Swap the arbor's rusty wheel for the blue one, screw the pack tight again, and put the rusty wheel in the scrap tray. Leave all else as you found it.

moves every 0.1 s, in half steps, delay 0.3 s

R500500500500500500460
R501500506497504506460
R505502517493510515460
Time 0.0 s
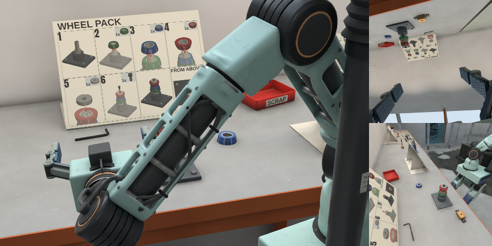C525 R464617482484507599402511484138e534556446

R508502534487518526460
R512504547483526538460
R516504558479532549463
R517506562476536553500
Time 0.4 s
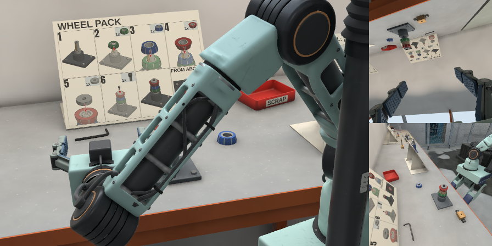C525 R464617485489509599401503489113e533556447

R519504564478540555500
R519506562484540554500
R523506561488544555500
R525506562488546557500
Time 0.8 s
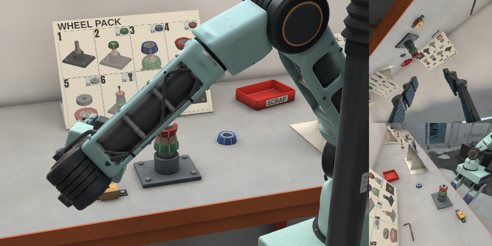C525 R468618497508524597407467516069e532554452

R523506555488544555500
R523504551492548553500
R520504544497552552500
R521506542497554550500e499496518
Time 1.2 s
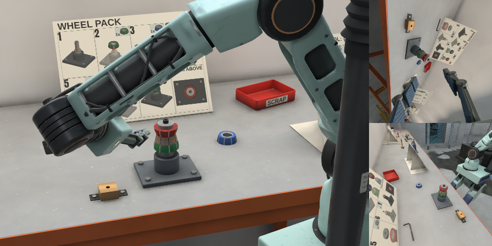C525 R473620511525540588439436547069e532551459

R521506542499554551500e501496518
R520504538501554549500e500496520
R518504538504556547500
R518504538504560547500
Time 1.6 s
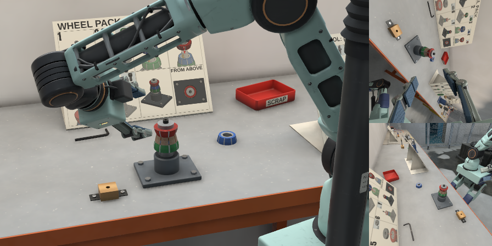C525 R478621520539556574491423563069e532550465

R516506535504560545500
R516506535506562544500
R514506535507564542500
R512504533507564540500
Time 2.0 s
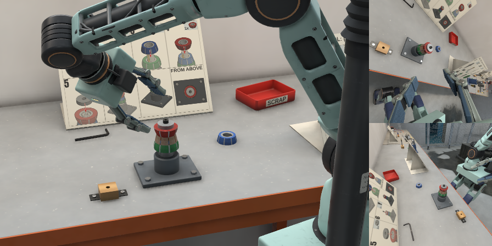C525 R481622528545569557544428553069e532549469

R510504532509564538500
R510504534509568538500
R510506534508568536500
R508506536508570534500e495500515
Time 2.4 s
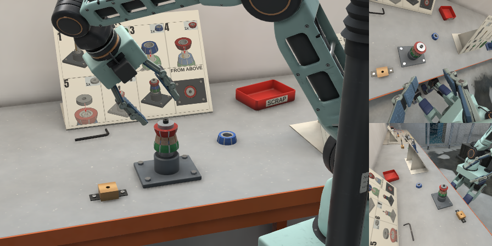C525 R484623536545581539582446517069e532548475

R508506536508570532500e494502513
R506504536507570530500
R507504538507570530500
R507504542505572529500
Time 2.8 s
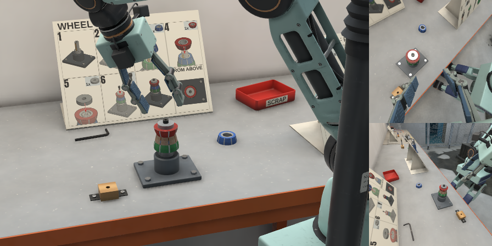C525 R486624543538590522589470467069e532548479

R508504544505574527500
R506506544508574526500
R507506542506574523500
R509504542502574523500
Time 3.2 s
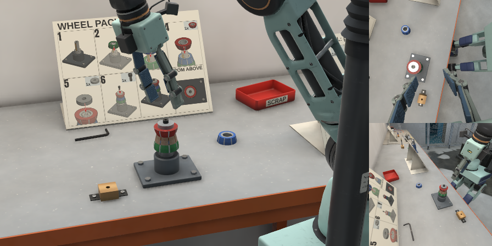C525 R487625552526596508562490423069e531549484

R507504542500572522500
R507504538502566521500
R505502529503552517500
R505500519504536511500e502500498
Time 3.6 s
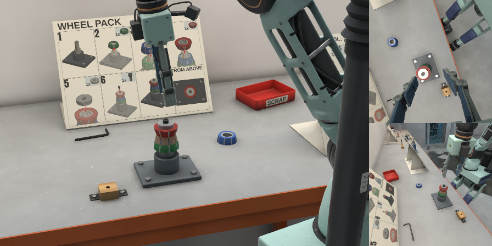C525 R489626561511599500511499401069e530549488

R502500511503520507500e499500496
hold
hold
R500502500500500500460
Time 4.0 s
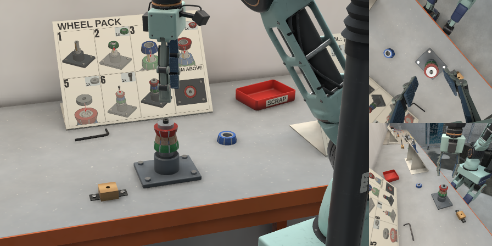C525 R490627567501600500476500403069e531549490

R498514500500500500460
R494530501500500500460
R489544502500500498464
R487552502
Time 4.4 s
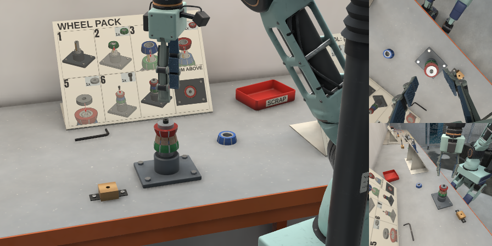C525 R490627567499600500475500403065e531549490

R490548500500500500500
R496538499
R498530500
R500524500
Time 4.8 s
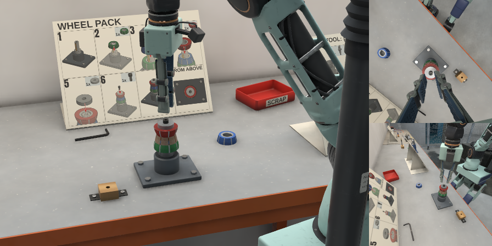C525 R488637568501600500475500403023e527551491

R500514500
hold
hold
R500500500500500500476
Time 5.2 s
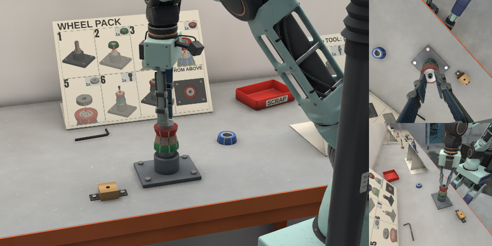C525 R487643568500600500475500403023e525553491

hold
hold
hold
hold
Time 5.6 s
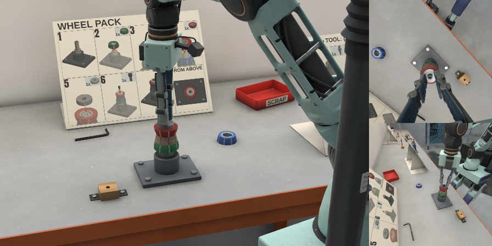C525 R487643567500600500475500403018e525553491

hold
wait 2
R500498500500466500500
R500498500500432500500
R500498500500408500500
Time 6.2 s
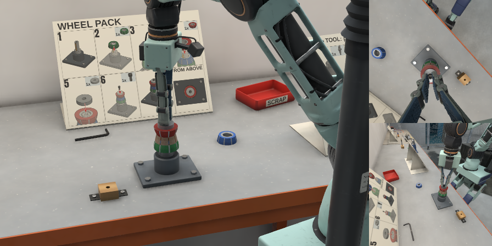C525 R487643568500600500475500403011e525553491

R500498500500396500500
R500498500500390500500
R500498502500388500500e518492515
R500498502498390500500
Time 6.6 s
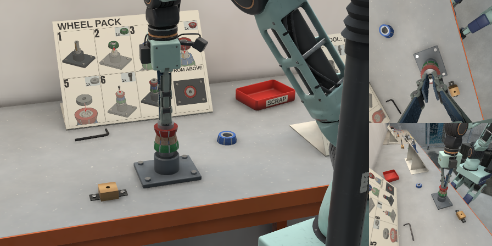C525 R487643567500600500528500404011e529551493

R500498502500386498500
R500498502500388500500
R500498502500388500500
R498498502500390500500
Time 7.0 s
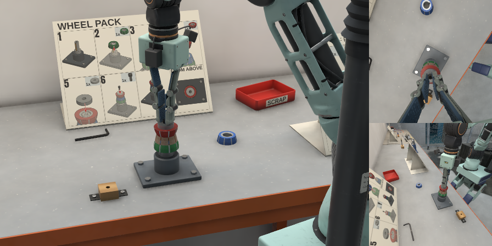C525 R488643567500600500590500457011e533549497

R498498502500386500500
R498498502500386500500
R498498502500390500500e509498508
R498498502500388500500
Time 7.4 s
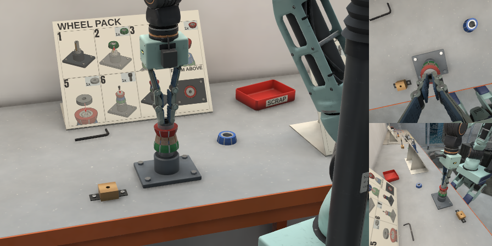C525 R488643567500600500592500540011e538547500

R496498501500388500500
R496498501500388500500
R496498501500388500500
R496498501500390502500
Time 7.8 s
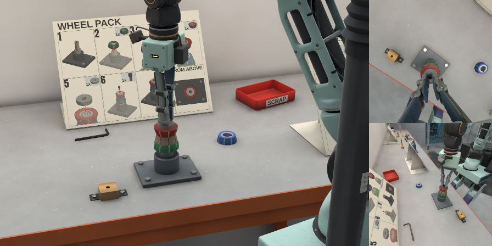C525 R488643567501600500531500595011e540547503

R496498499500388502500
R496498499502390500500
R496498499502388500500
R496498499500386500500e507500505
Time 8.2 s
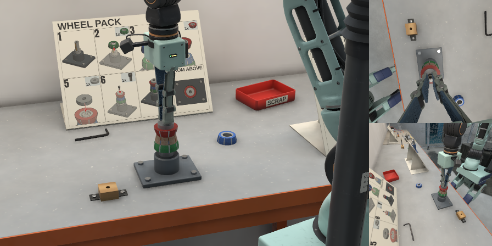C525 R488643568500600500449501586011e543546506

R496498499498390500500
R496498499500400500500
R498498500500420500500
R498498500500454500500
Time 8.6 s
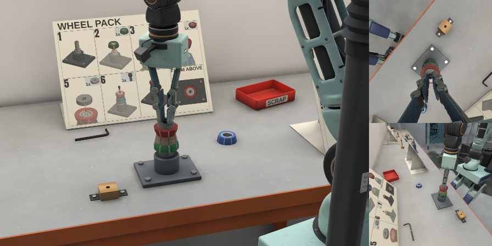C525 R488643568500600500402500519011e546546507

hold
R498498500500498502500
hold
hold
